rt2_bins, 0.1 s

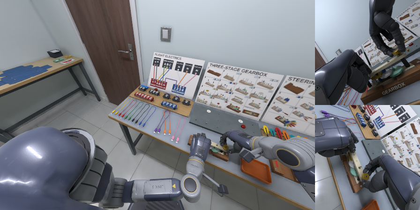R 437 -169 83, -1 -1 -100, 79 61 -1, 17, tips 15 31 124, 24 63 125, 6 63 125, -10 43 56, -22 42 51. L 435 -66 71, 77 -2 -63, -63 1 -77, 0, tips 21 -44 80, 17 -47 124, 6 -43 74, -10 -40 66, -22 -38 60. Base. Camera 104 33 573, 64 31 -70, 43 -90 0

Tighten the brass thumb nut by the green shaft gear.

0 128 128 128 128 128 89 248 128 128 128 128 128 128 128 128 128 128 128 128 128 128 128 128 128 128 128 128 128 255 128 128 128 128 128 128 128 128 128 128 128 128 128 128 128 128 128 128
